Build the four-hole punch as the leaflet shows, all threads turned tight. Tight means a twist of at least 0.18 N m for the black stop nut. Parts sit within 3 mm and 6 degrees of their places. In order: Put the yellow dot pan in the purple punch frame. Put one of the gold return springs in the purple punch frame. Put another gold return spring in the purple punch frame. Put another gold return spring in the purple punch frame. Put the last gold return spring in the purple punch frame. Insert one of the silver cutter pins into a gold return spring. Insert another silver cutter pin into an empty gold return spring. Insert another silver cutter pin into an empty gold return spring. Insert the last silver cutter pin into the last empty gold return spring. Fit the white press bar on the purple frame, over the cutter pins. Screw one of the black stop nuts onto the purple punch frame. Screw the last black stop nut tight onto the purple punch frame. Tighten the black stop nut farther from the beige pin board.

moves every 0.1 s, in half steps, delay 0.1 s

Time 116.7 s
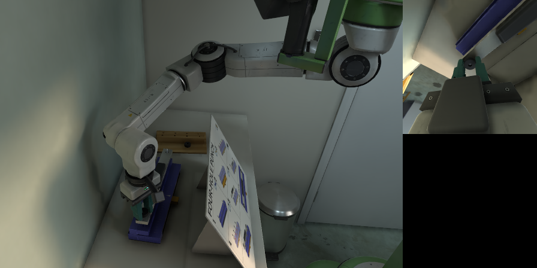C535 R468667387500600500573500568027e510579451

R500502500500608500500
R500502500500608500500
R500502500500608500500
R500502500500608500500
R500502500500608500500
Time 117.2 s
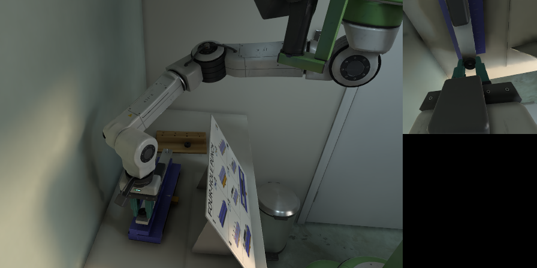C535 R468667387500600500597500477027e510579451

R500502500500608500500
R500502500500608500500
R500502500499608502500
R500502500499610502500
R500502500500610500500
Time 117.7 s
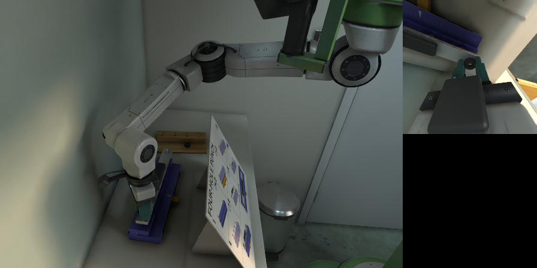C535 R468667387500600500535500406027e510579451

R500502500500608500500
R500502500500608500500
R500502500500608500500
R500502500500608500500
R500502500499608502500
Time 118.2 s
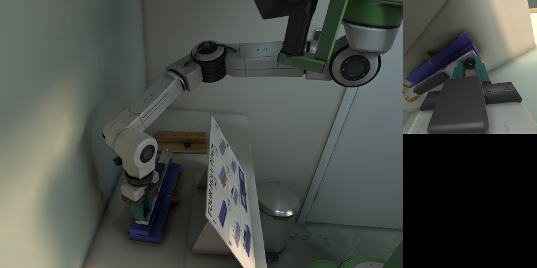C535 R468667387500600500441500419027e510579451

R500502500499608502500
R500502500500608500500
R500502500500608500500
R500502500500602500510e502510504
R500502500500566500508
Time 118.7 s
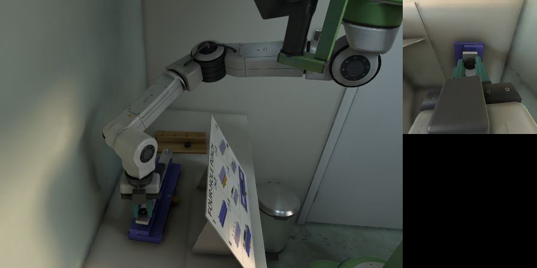C535 R468667387500600500400500504027e510579451

hold
hold
hold
hold
hold
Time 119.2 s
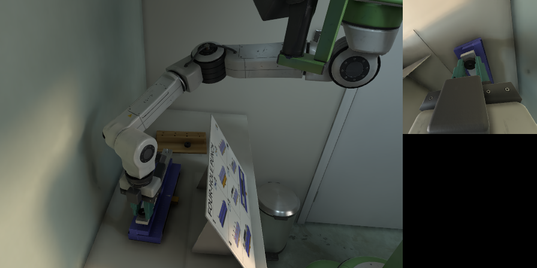C535 R468667387500600500405500532027e510580451

hold
R501500498500494500500
R500500500500456500500
R500500500500416500500
R500498500500398500500
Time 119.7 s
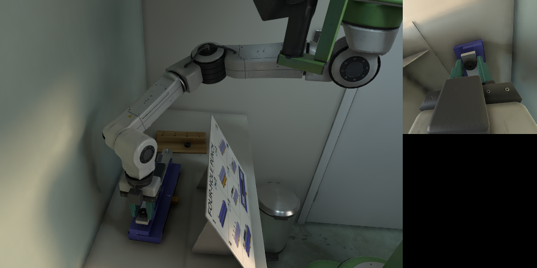C535 R468668387500600500401500511035e510580451

R501498498500394500500
R500498500500392500500
R502500501500392500500
R502500501500394500500
R500500500500394500500
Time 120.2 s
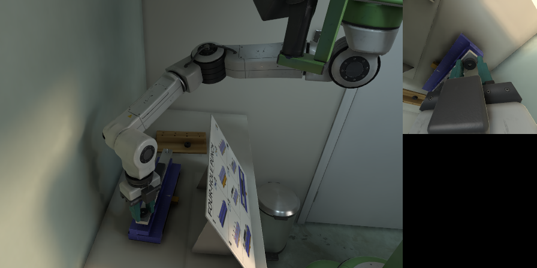C535 R468668387500600500435500424035e510580451

R500498500500394500500
R500498500500394500500
R500500500500392500500
R500500500500392500500
R501500498500394500500
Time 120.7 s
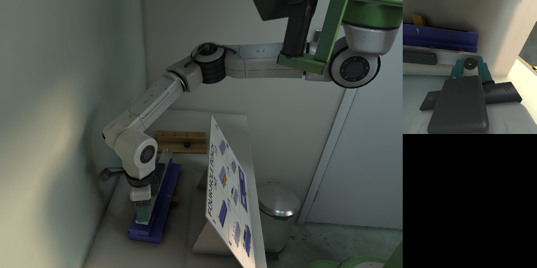C535 R468668387500600500527500404035e510580451

R500498500500394500500
R500498500500392500500
R500500500500392500500
R500500500500394500500
R500500500500394500500
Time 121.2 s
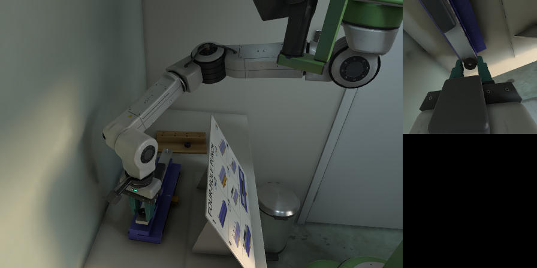C535 R468668387500600500595500469035e510580451

R500498500500394500500
R500498500500394500500
R500500500500392500500
R502500501501392498500
R502500501501394498500
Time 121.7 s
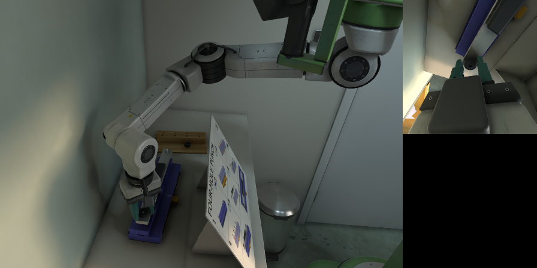C535 R468668387500600500579500562035e510580452

R501498498500400500500
R501500498500436500500
R500500500500476500500
hold
R500498500500500500465
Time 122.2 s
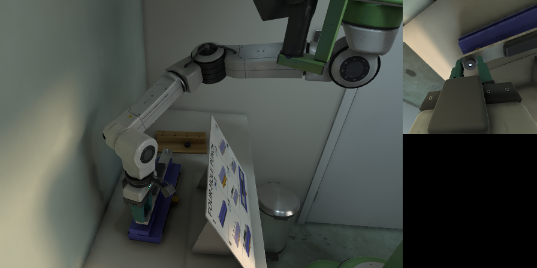C535 R468668387500600500532500595035e510580451

hold
hold
hold
hold
hold
hold
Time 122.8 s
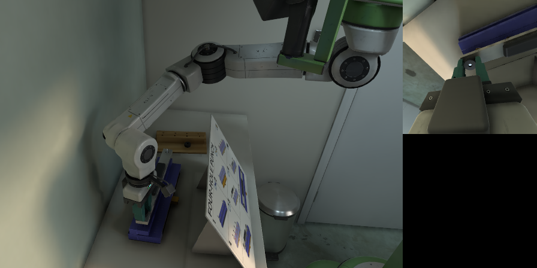C535 R468668387500600500532500595027e510580451

hold
R500500500500544500500
R500500500500588500500
R500500500500606500500
R500500500500606500500
R500500500500608500500
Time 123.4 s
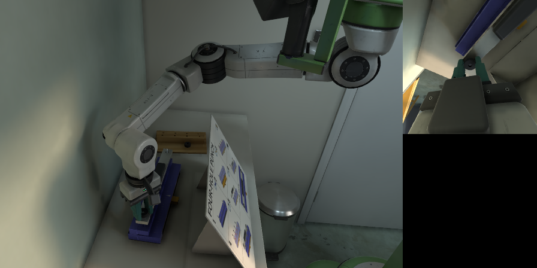C535 R468668387500600500580500560027e510580451

R500500500500608500500
R500500500499606502500
R500500500499606502500
R500500500500608500500
R500500500500608500500
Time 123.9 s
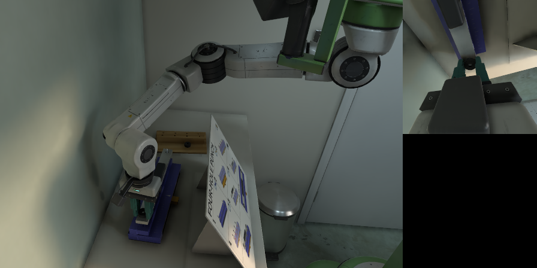C535 R468668387500600500594500467027e510580451

R500500500500606500500
R500500500500606500500
R500500500500608500500
R500500500500608500500
R500500500500606500500
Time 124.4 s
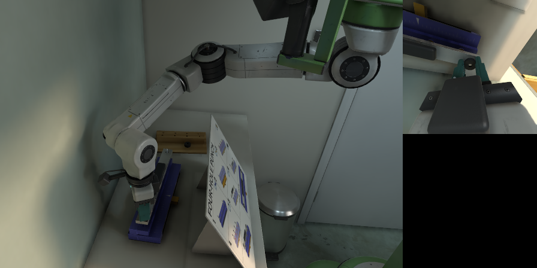C535 R468668387500600500515500401027e510580451

R500500500500606500500
R500500500500608500500
R500500500500608500500
R500500500500608500500
R500500500500606500500
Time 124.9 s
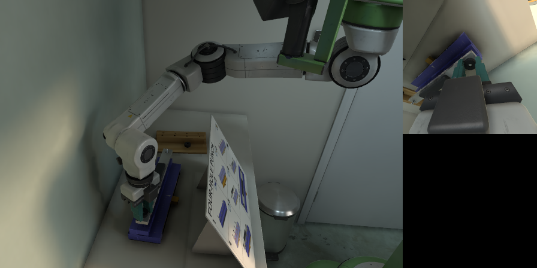C535 R468668387500600500433500426027e510580451

R500500500500606500500
R500500500500608500500
R500500500500608500500
R500500500500600500510
R500500500500564500508
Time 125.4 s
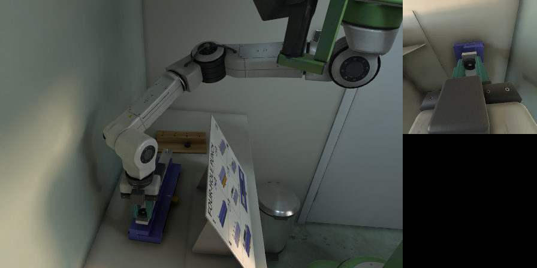C535 R468668387500600500401500514027e510579451

hold
hold
hold
hold
R500498500500492500500
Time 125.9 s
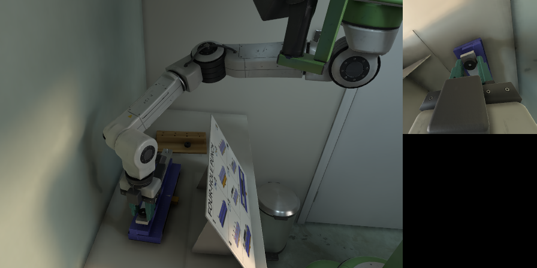C535 R468668387500600500405500532035e510579451

R500498500500456500500
R500498500500418500500
R500500500500398500500
R500500500500394500500
R501500498500394500500
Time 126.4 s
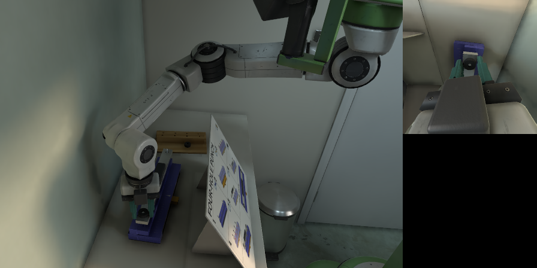C535 R468668387500600500404500473035e510579451

R503500500500392500500
R502500501500392500500
R500498500500394500500
R500498500500394500500
R500500500500392500500
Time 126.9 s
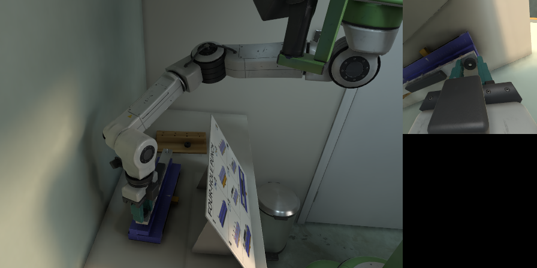C535 R468668387500600500468500405035e510580451

R500500500500392500500
R500498500500394500500
R500498500500394500500
R500500500499394502500
R500500500500392500500
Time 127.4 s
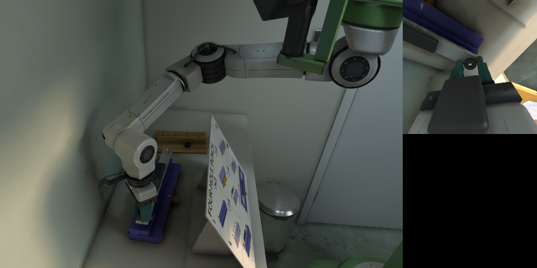C535 R468668387500600500569500427035e510580451

R500500500500392500500
R500498500500394500500
R502498501500394500500
R500498500500392500500
R500500500500392500500
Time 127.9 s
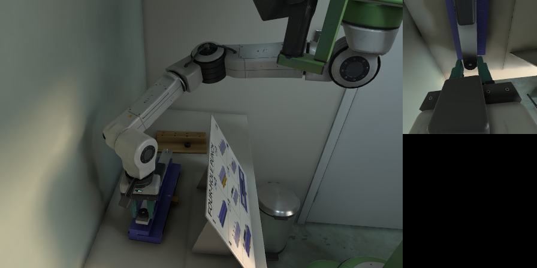C535 R468668387500600500600500507035e510580451

R500500500500394500500
R501500498500394500500
R501500498500394500500
R500500500500400500500
R500498500500436500500
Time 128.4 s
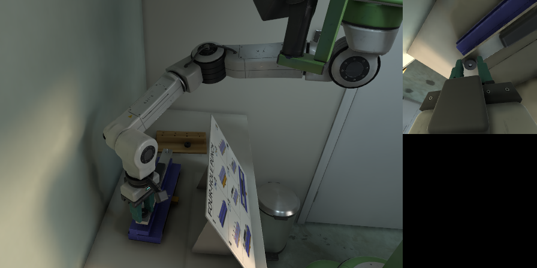C535 R468668387500600500550500587035e510580451

R500498500500476500500
hold
R500500500500500500465
hold
hold
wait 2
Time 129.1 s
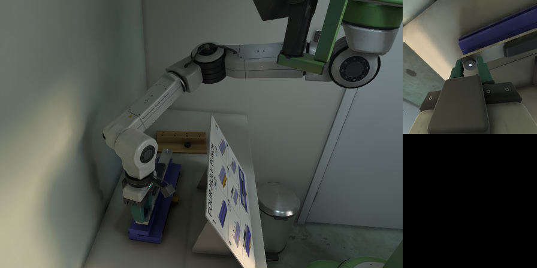C535 R468668387500600500532500595033e510580451

hold
hold
hold
R500498500500544500500
R500498500500588500500
R500500500500606500500
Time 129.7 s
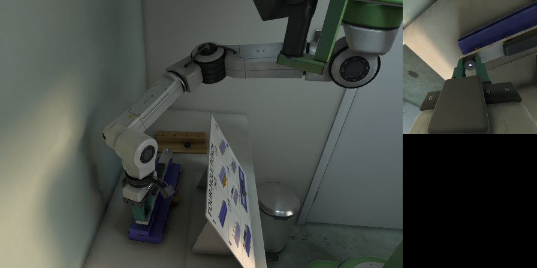C535 R468668387500600500543500590027e510580451

R500500500500606500500
R500498500500606500500
R500498500500608500500
R500498500500608500500
R498498499500606500500
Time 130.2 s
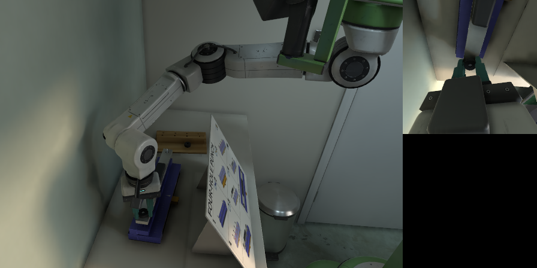C535 R468668387500600500599500515027e510580451

R498498499500606500500
R498498499500608500500
R498500499500608500500
R498500499500608500500
R498500499499606502500
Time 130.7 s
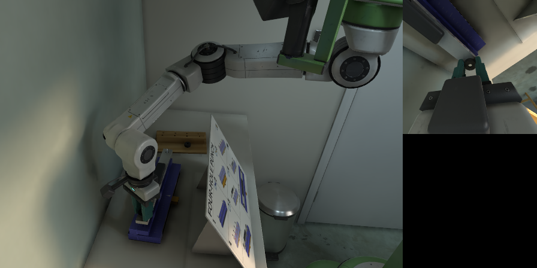C535 R468668387500600500567500426027e510580451

R498500499499606502500
R498498499500608500500
R498498499499608502500
R497498500499606502500
R497498500499606502500
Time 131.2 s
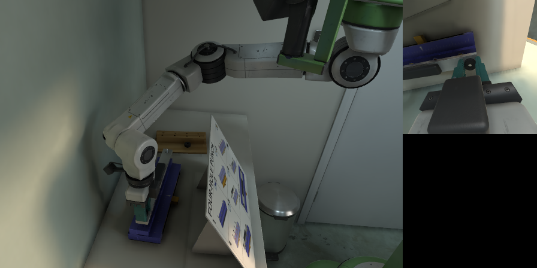C535 R468668387500600500467500406027e510580451

R497498500499608502500
R497500500499608502500
R497500500499608502500
R499500502499608502500e502506507
R499498502500606500500
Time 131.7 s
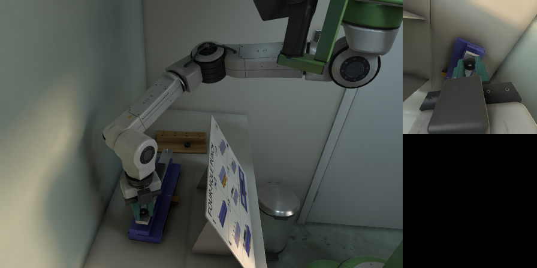C535 R468668387500600500406500466027e510579451

R499498502500600500510
R499498502500564500508
R499498502502524501500
hold
hold
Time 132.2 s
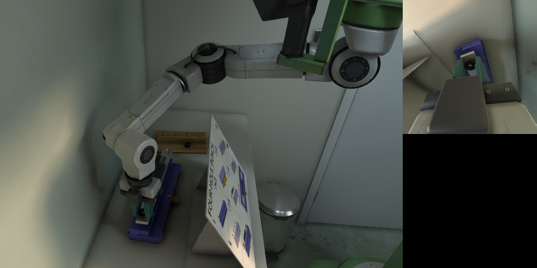C535 R468668387500600500405500533030e510580451

hold
R501500498500492500500
R501500498500456500500
R500500500500418500500
R502500501500398500500
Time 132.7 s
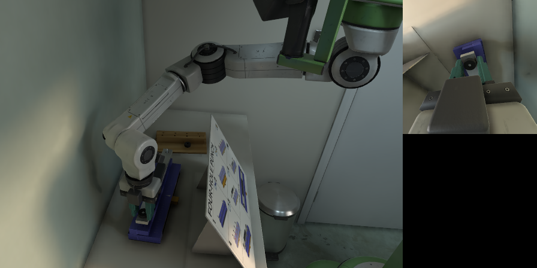C535 R468668387500600500402500520035e510580451

R502500501500394500500
R500500500500392500500
R500498500500392500500
R501498498500394500500
R500498500500394500500
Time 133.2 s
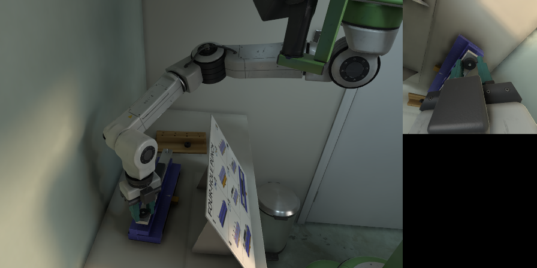C535 R468668387500600500428500431035e510580451

R500500500500392500500
R500500500500392500500
R500500500500394500500
R500498500500394500500
R501498498500392500500
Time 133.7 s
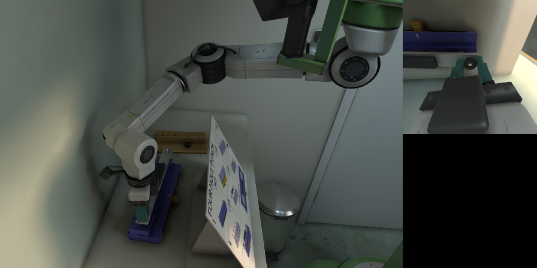C535 R468668387500600500517500401035e510580451

R501500498500392500500
R500500500500394500500
R502500501500394500500
R502498501500394500500
R500498500500392500500
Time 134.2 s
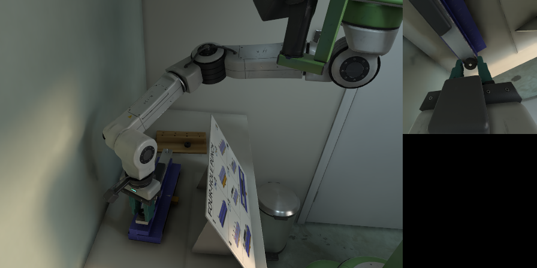C535 R468668387500600500595500469035e510580451

R500500500500392500500
R500500500500394500500
R500500500500394500500
R500498500500400500500
R501498498500436500500
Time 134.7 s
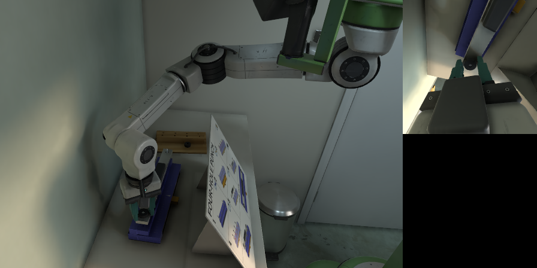C535 R468668387500600500585500553035e510580451

R500498500500476500500
R500500500
R500500500500500500465
hold
hold
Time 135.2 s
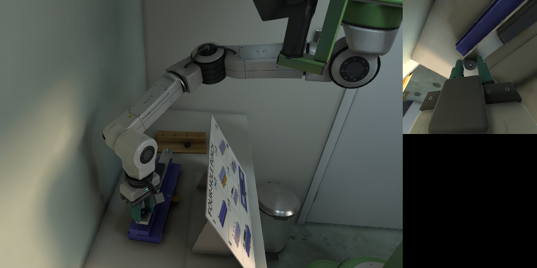C535 R468668387500600500566500575035e510580451

hold
hold
hold
hold
hold
R500500500500544500500
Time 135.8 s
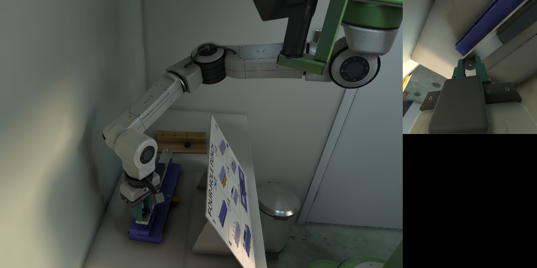C535 R468668387500600500566500575027e510580451

R500500500500588500500
R500500500500606500500
R500500500500606500500
R500500500500608500500
R498500499500608500500
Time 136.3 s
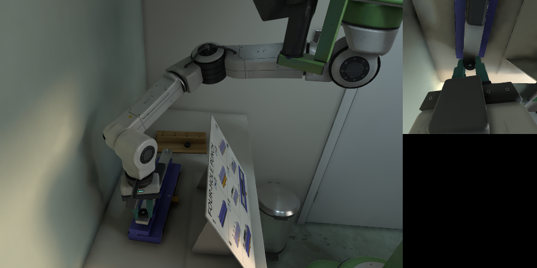C535 R468668387500600500600500495027e510580451

R498500499500608500500
R498500499500606500500
R498500499500606500500
R498500499500608500500
R498500499500608500500
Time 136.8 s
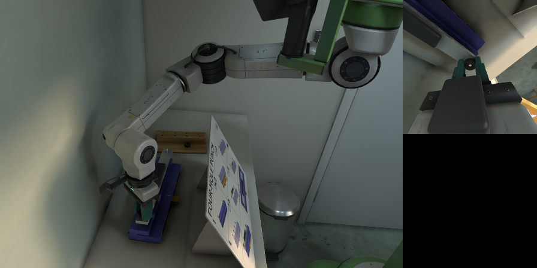C535 R468668387501600500560500420027e510580451

R498500499502606501500
R497500500502606501500
R497500500502608501500
R497500500502608501500
R497500500502608501500
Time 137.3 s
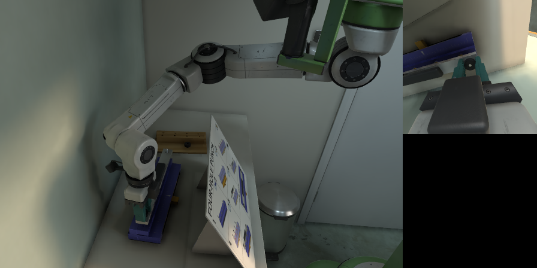C535 R468668387500600500466500406027e510580451

R497500500502606501500
R499500502500606500500
R499500502500608500500
R499500502500608500500
R499500502500606500500
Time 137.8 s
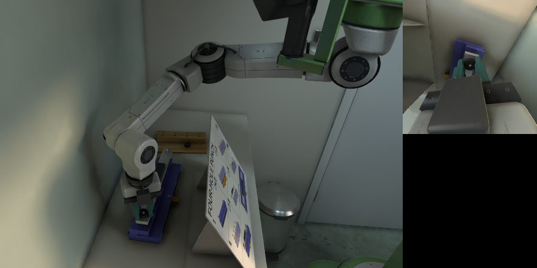C535 R468668387500600500403500476027e510580451

R499500502500600500510
R499500502500564500508
R499500502500524500500
hold
hold
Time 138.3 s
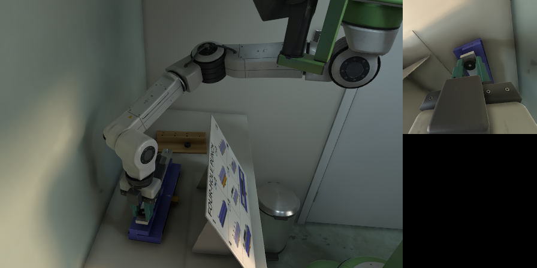C535 R468669387500600500405500533034e510580451

R501498498
R501498498500492500500
R501498498500456500500
R502500501500418500500
R502500501500398500500
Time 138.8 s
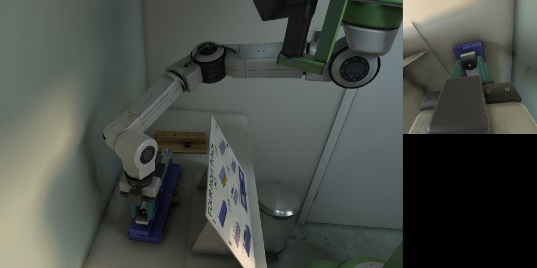C535 R468668387500600500401500512035e510580451

R500500500500394500500
R500498500502392501500
R500498500502392501500
R500500500500394500500
R500500500500394500500
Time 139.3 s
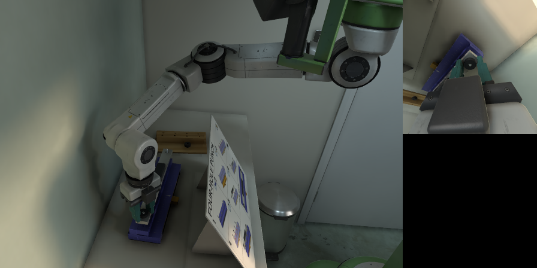C535 R468668387500600500435500424035e510580451

R500500500500392500500
R500498500500392500500
R500500500500394500500
R501500498500394500500
R501500498500394500500
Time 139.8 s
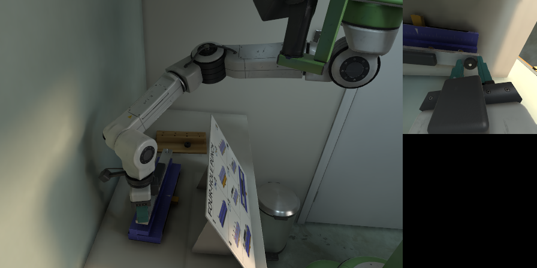C535 R468669387500600500536500407035e510580451

R500498500500392500500
R502498501500392500500
R502500501500394500500
R500500500500394500500
R500500500500394500500
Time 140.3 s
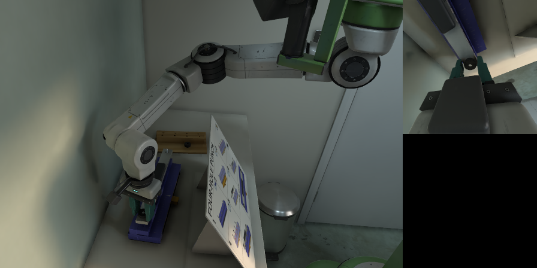C535 R468669387500600500595500469035e510580451

R500498500500392500500
R500498500500392500500
R500498500500394500500
R500500500500400500500
R500500500500436500500
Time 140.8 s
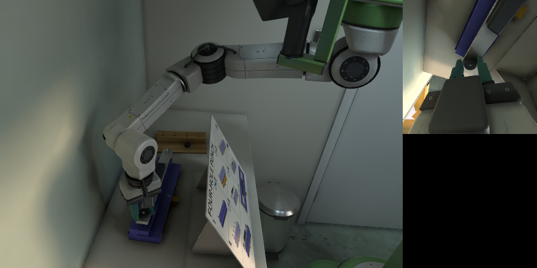C535 R468668387500600500579500561035e510580451

hold
hold
R501500498500500500466
hold
hold
hold
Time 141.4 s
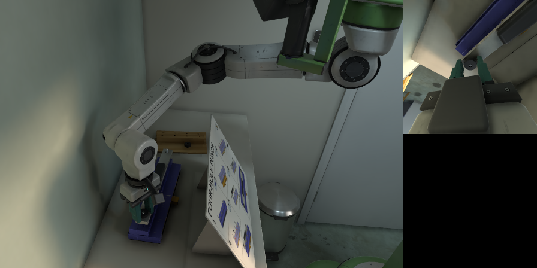C535 R468669387500600500566500575035e510580451

hold
R500498500
hold
hold
R500498500500544500500
R500498500500588500500
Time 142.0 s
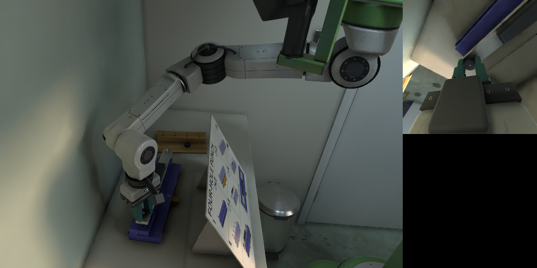C535 R468669387500600500569500573027e510580451

R500498500500606500500
R500498500500606500500
R500498500500606500500
R500498500500606500500
R500498500500608500500
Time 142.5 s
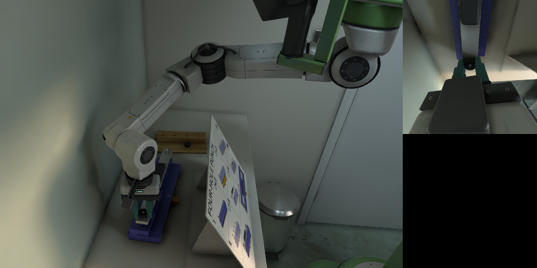C535 R468669387500600500600500495027e510580451

R500498500500608500500
R500498500500606500500
R500498500500606500500
R500498500500608500500
R500498500500608500500
